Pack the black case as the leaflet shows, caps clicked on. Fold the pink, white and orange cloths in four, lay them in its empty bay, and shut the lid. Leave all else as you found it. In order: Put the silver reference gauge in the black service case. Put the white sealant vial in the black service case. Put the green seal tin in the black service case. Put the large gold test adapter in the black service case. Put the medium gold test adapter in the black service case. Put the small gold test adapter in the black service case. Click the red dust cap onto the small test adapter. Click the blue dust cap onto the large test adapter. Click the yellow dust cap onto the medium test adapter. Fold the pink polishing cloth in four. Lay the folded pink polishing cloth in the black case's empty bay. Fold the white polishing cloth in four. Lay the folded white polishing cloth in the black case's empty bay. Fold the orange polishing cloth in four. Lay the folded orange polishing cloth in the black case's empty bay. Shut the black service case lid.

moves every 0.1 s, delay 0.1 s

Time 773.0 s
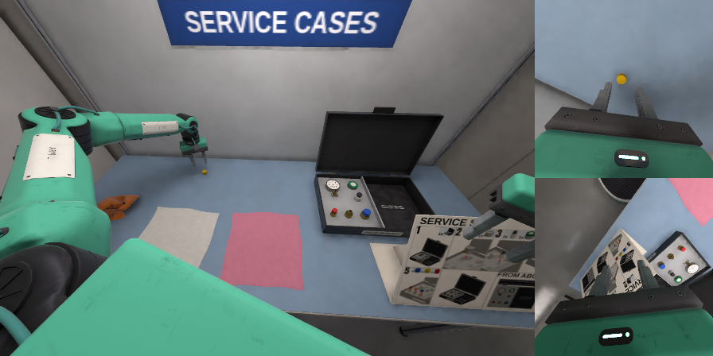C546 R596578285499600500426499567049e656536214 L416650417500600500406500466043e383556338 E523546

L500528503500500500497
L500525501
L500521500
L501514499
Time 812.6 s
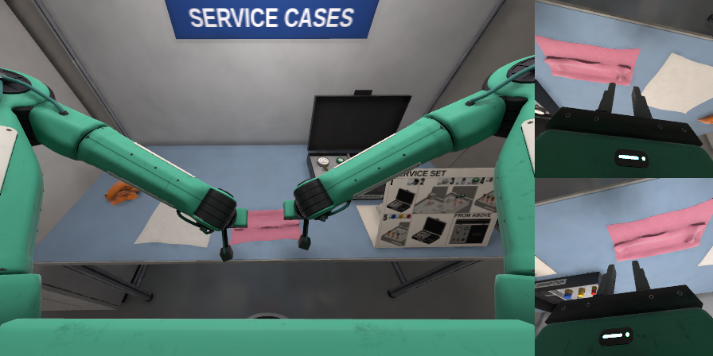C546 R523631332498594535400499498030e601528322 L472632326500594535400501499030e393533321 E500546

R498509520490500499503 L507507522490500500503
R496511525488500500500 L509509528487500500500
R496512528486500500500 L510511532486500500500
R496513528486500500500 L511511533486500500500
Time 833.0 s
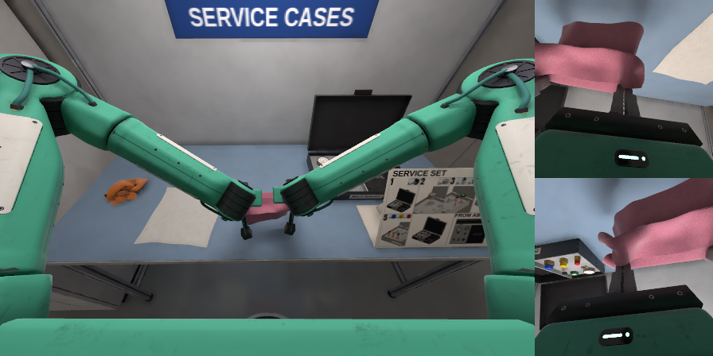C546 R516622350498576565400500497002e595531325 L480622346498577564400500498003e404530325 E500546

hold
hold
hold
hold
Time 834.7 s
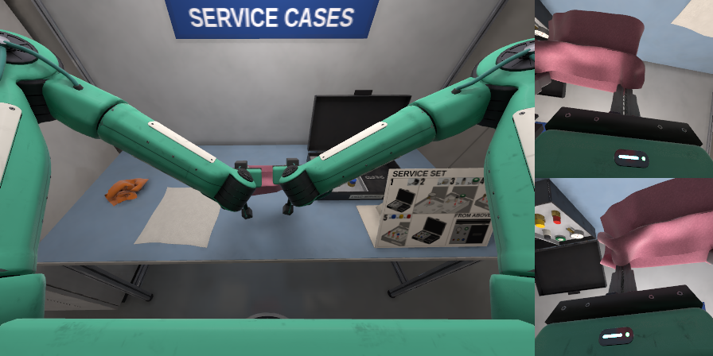C546 R515602366498550587400501498002e594524323 L480602362498550587400500498003e406522322 E500546

R501467522517501500500 L499467522517500500500
R500468521516501500500 L498467522517499500500
R500468522516501500500 L498467521516499500500
R500468521516500500500e493489498 L499468521516500500500
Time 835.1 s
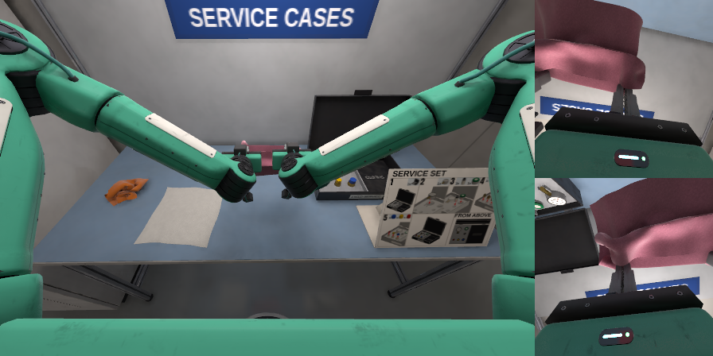C546 R515587377498525597400500498002e593521322 L480587373498525597400500498003e406517321 E500546

R501470518514500500500e478471494 L499471518515500501500e507490497
R500473515512500500500e464459490 L499474515512500501500e517480494
R500479511509501500500e466466490 L498480510509500500500e520477494
R501487505505501500500e477481494 L499488505505500500500e517483495
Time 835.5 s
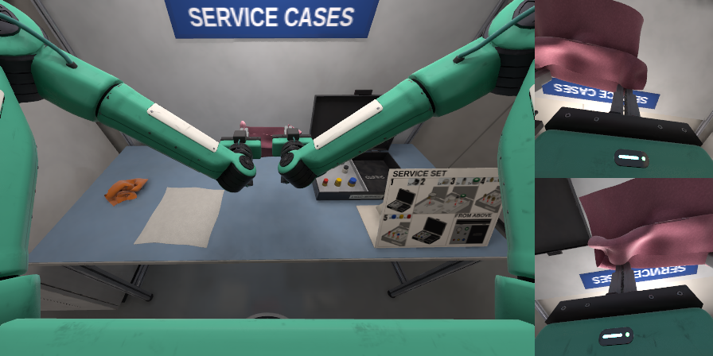C546 R515576384498507600400500498002e581507318 L480576381498507600400500498003e412510318 E500546

R502494502e489493498 L500494502502499500500e510492498
R502499501501500500500 L500497501501499500500
R501500500
hold
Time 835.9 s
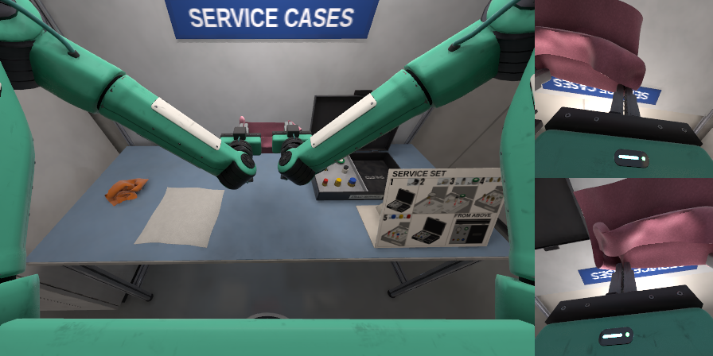C546 R515575385498505600400500498002e578504317 L480575382498505600400500498003e414507318 E500546

hold
hold
hold
hold
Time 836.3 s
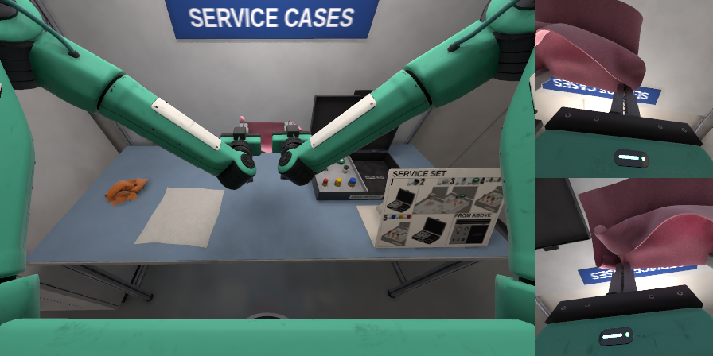C546 R515575385498505600400500498002e578504318 L480575382498505600400500498003e414507318 E500546

hold
hold
hold
hold
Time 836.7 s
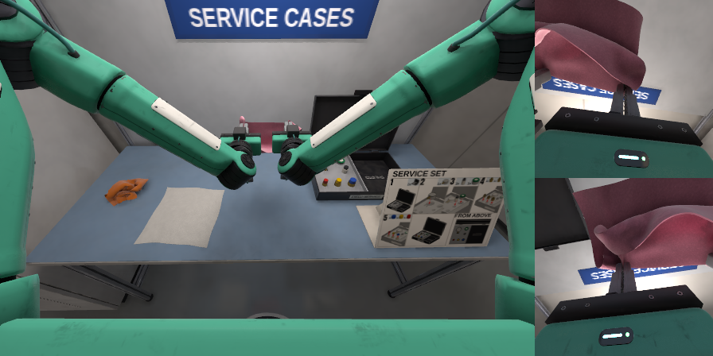C546 R515575385498505600400500498002e578504318 L480575382498505600400500498003e414507318 E500546

hold
hold
hold
hold
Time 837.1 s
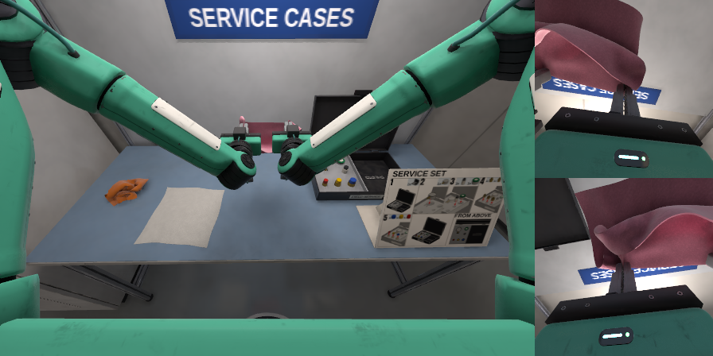C546 R515575385498505600400500498002e578504318 L480575382498505600400500498003e414507318 E500546

hold
hold
hold
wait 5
R501466513496501500500 L499467513496499500500
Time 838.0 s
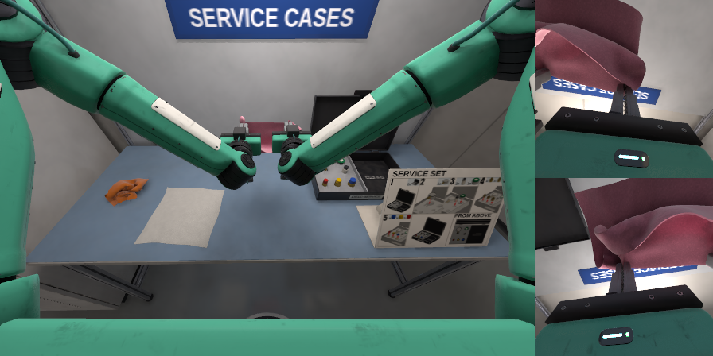C546 R515575385498505600400500498002e578504318 L480575382498505600400500498003e414507318 E500546

R501434528492501500500 L499435527493499500500
R500423530e527476474 L498423530494500499500
R501441523e519492486 L498441523
R502517492 L500516491e504507506
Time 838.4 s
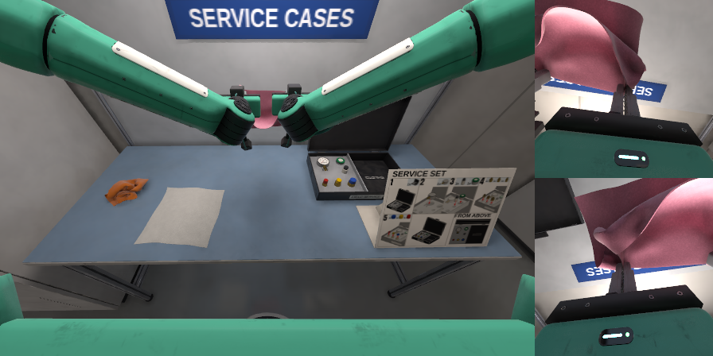C546 R514551396498512599400500498002e586495309 L479550393498512599400500498003e408496308 E500546

R502578464 L500577463e515531530
R501518494 L499517494e504508508
R500437532 L498437532500499500500e491477478
R501481500 L498481500e497495495
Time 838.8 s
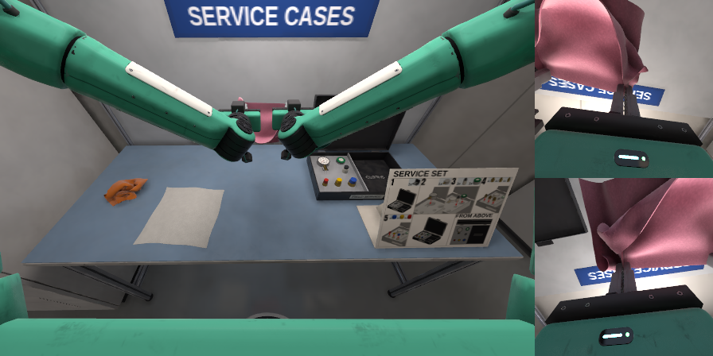C546 R514553396498512599400500498002e586495307 L479553392497512599400500497003e408495305 E500546

R501558459 L500559459e511528525
R502514494 L500514493e503509508
R501436539 L499436538e491477478
R500464515 L498464515e494487488
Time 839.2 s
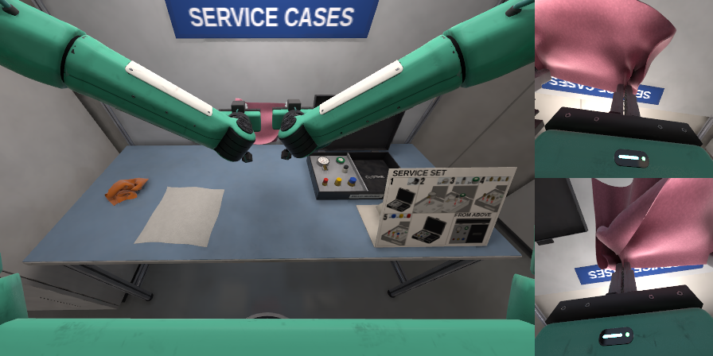C546 R515552396498512599400500498002e586495307 L479552393497512599400500497003e408495305 E500546

R501535473 L499535473e505516514
R502545474 L500545474
R501519493 L500519493
R501504499
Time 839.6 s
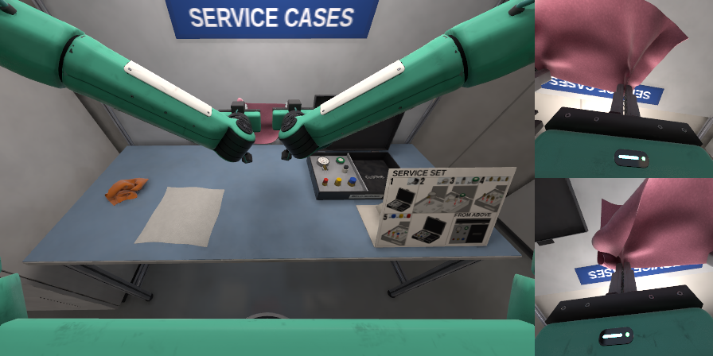C546 R515563390498512599400500498002e586499312 L480563387498512599400500498003e410499310 E500546

hold
L499498496
hold
hold
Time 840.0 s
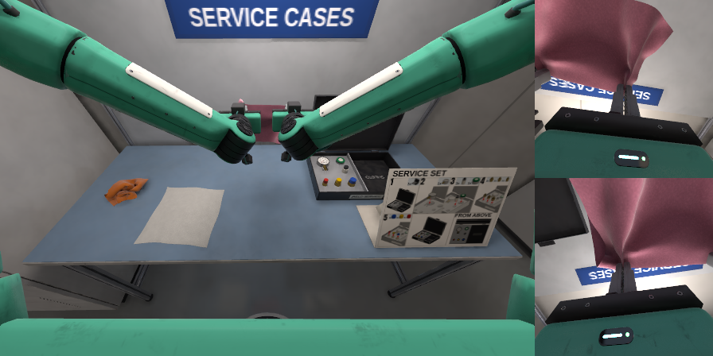C546 R515563390498512599400500498002e586499312 L480563386498512599400500498003e410499311 E500546

hold
hold
hold
hold
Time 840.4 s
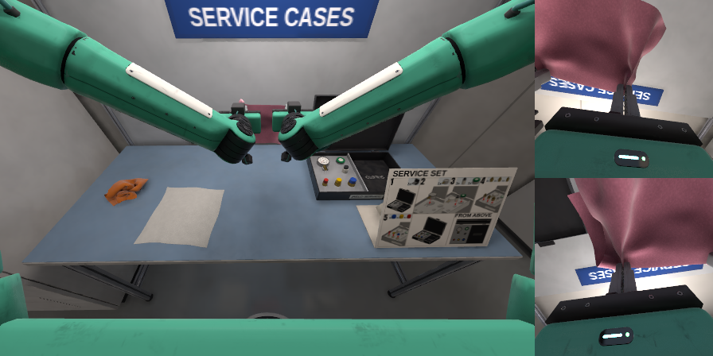C546 R515563390498512599400500498002e586499312 L480563386498512599400500498003e410499310 E500546

hold
hold
hold
hold
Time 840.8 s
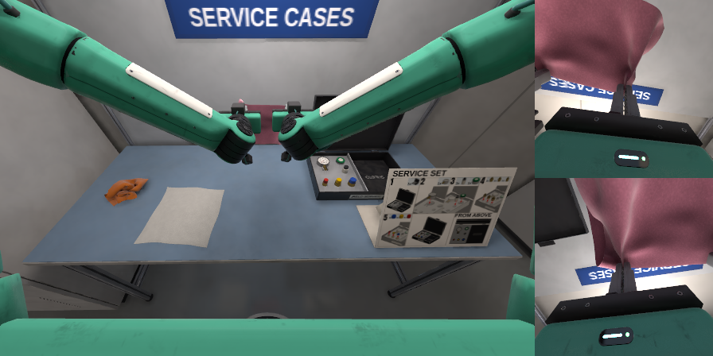C546 R515563390498512599400500498002e586499312 L480563386498512599400500498003e410499311 E500546

hold
R501502496498500500500 L499502495499500500500
R501506492497500500500 L499507492497500500500
R501513485495501499500 L499513486495499500500
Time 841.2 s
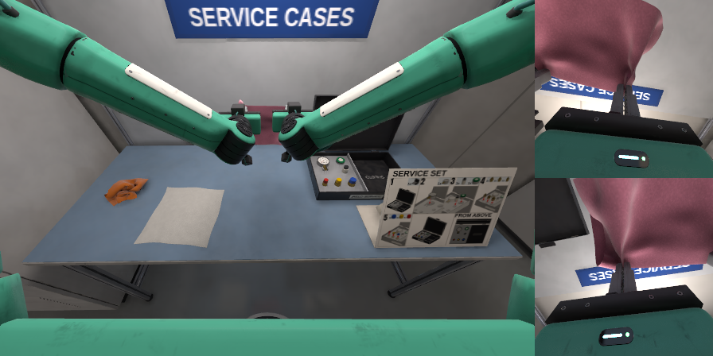C546 R515564388498514599400500498002e586499312 L480564385498514599400500498003e410499311 E500546

R501520480492501499500 L500519480492499500500
R501525475490500500500 L500525475490500500500
R501528471488500500500 L500529472489500499500
R501530470488500500500 L500531471488499499500
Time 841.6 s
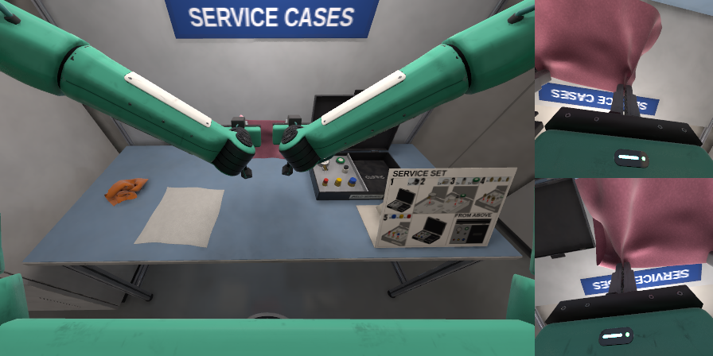C546 R515573380498526597400500498002e586500312 L480573377498525597400500498003e409500311 E500546

R501530470488500500500 L500531471487499500500e503506505
R501530470488500499500 L500530471488500500500e503505505
R501530470487501499500 L501529470488500500500
R501529469487501500500 L500530470488500500500
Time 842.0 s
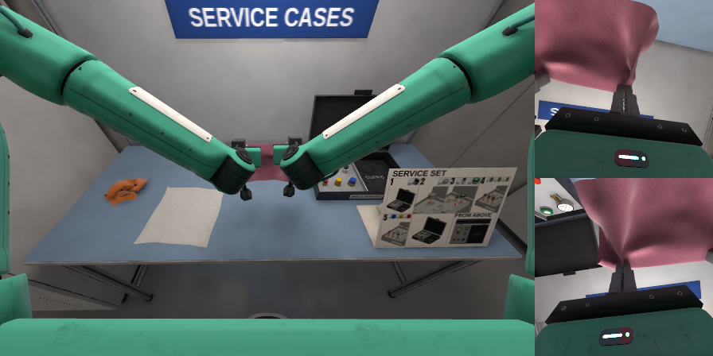C546 R515588366499545589400500498002e586503315 L480588363498544590400500498003e410504314 E500546

R501529469488500500500 L500530471488500500500
R501530470488500500500e497509507 L500530472488500500500
R501531471488500500500 L501531472488499500500
R500533472486500499500 L500532474486499500500
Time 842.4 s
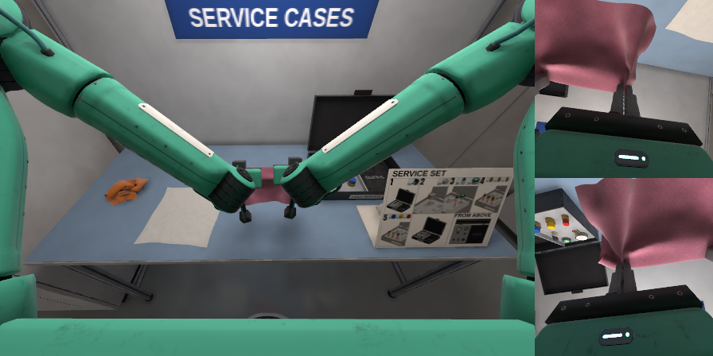C546 R516602353498560580400500498002e586507318 L480602351498560580400500497003e412509318 E500546

R501534475484500499500 L500534475484500500500
R500535476484500500500 L500536477484500499500e499517508
R501536478484500500500 L501536479484500499500
R501536483483500499500 L501535484484500500500
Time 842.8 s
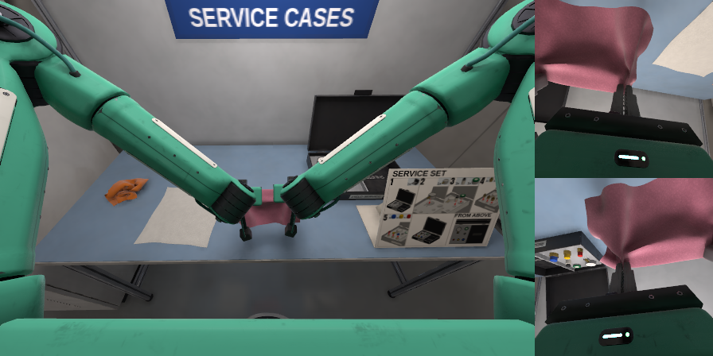C546 R516615344499575566400500498002e586512320 L481616342498575566400500497003e412514321 E500546

R501534490483500500500e513530510 L500533490483500500500
R500532501484500500500e516532509 L499531502483500499500e488522506
R501530513484500500500e515532507 L500530514484500499500e481531506
R500527520484500500500e514532506 L498528521485500500500e484530505
